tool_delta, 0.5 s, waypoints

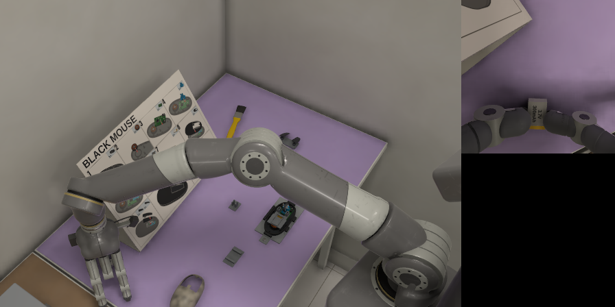R -318 1209 722, 0 100 -1, 34 -1 -94, 10, tips 0 -19 158, 30 108 170, 0 15 160, -30 108 170. Base. Camera 1220, 0 74 68, 100 0 0

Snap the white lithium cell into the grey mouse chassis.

R525557464501500499490t500505498i500500499m500494496r500492505 B500500500
